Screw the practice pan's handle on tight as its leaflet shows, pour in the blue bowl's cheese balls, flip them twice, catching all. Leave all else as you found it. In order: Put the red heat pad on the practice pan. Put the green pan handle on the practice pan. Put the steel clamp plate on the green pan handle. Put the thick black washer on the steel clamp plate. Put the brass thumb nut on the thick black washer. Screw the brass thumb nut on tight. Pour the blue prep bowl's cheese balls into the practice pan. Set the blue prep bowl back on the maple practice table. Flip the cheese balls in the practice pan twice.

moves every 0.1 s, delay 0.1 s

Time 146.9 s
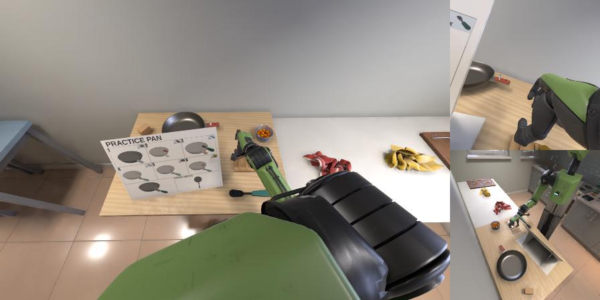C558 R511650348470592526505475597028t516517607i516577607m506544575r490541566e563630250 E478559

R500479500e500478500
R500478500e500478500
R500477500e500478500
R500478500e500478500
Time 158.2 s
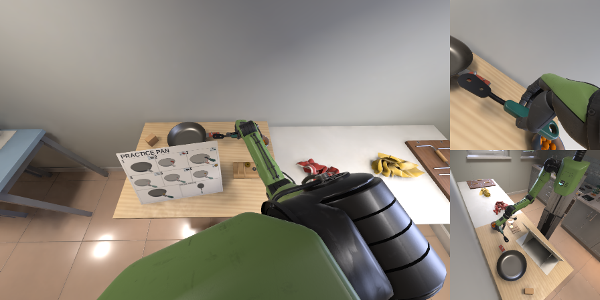C558 R515670385499600507496493600021t515524624i524560625m506561625r490542556e544625288 E478559

R487498540496498498500
R490503530495498498500
R495507518495499498500
R497507510496499499500
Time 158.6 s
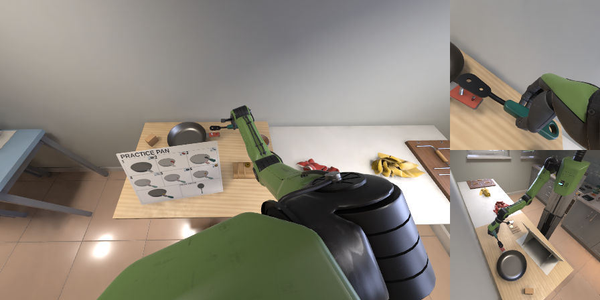C558 R511671398503600499494502600021t515524624i524560625m506561625r490542556e534617304 E478559

R500509503
R500508501
hold
R500501500
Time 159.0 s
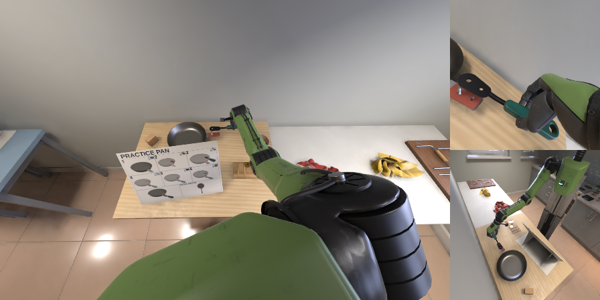C558 R511674399503600498493502600021t515524624i524560625m506561625r490542556e533615306 E478559

hold
hold
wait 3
R501499500
hold
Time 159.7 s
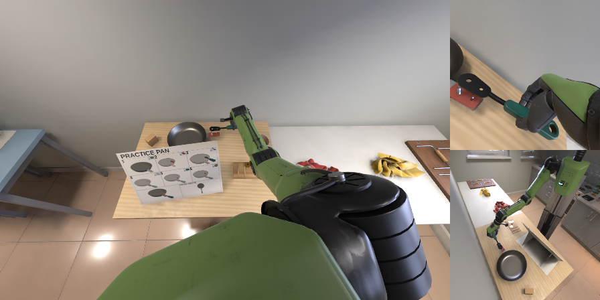C558 R511674399503600498493502600021t515524624i524560625m506561625r490542556e533615306 E478559

hold
Ri498491497m499488494r499501500
hold
R499500498500499500500
R497500497500498499500
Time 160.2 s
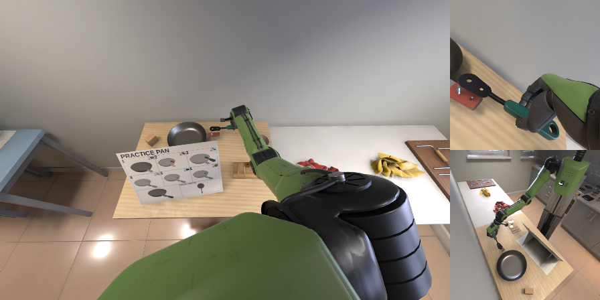C558 R511674399503600498493502600021t515524624i523560625m506561625r489543556e533615306 E478559

R496501495500497499500
R496502495500497499500
R497504495
R498503497501499500500
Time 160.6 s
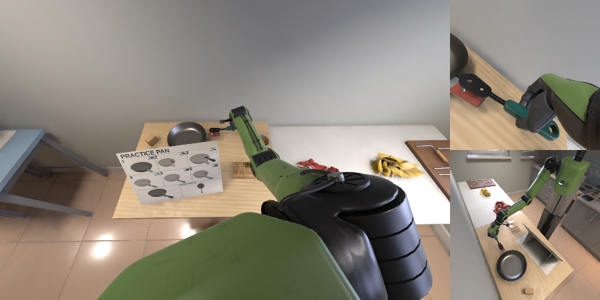C558 R510675397504600498490502599021t515524624i523560625m506561625r489543556e533616304 E478559

R499503498
R499503500
R499503500
R500503500
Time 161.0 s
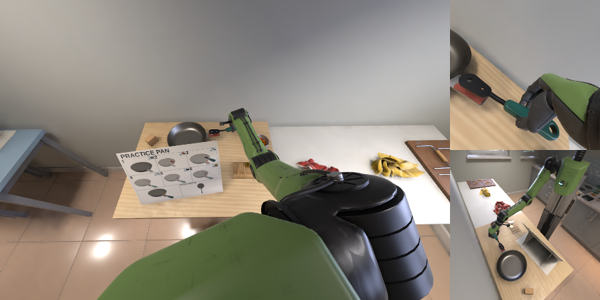C558 R509677397504600499489501599021t515524624i523560625m506561625r489543556e532617304 E478559

R500504500
R500504500
R500502500500500500500
R500501500
